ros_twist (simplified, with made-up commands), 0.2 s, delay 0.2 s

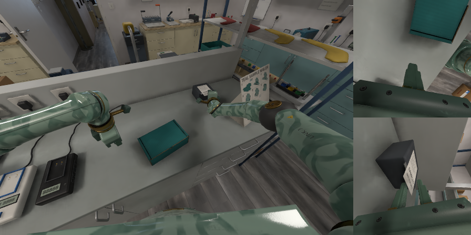R 747 -279 85, 96 -14 -25, 26 8 96, 26. L 382 209 149, 4 1 -100, -86 -50 -4, 0. Base. Head -5 49. Camera 124 -6 574, 66 -6 -75, -8 -100 0

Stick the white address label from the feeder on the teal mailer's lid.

right_twist: {linear: {x: -0.002, y: 0.000, z: 0.000}, angular: {x: 0.00, y: 0.00, z: 0.02}}
right_gripper: {position: 0.000}
left_twist: {linear: {x: 0.000, y: 0.000, z: 0.000}, angular: {x: 0.00, y: 0.00, z: 0.00}}
left_gripper: {position: 0.000}
cmd_vel: {linear: {x: 0.000, y: 0.000}, angular: {z: 0.00}}
head: {pan: 0.00, tilt: 0.00}
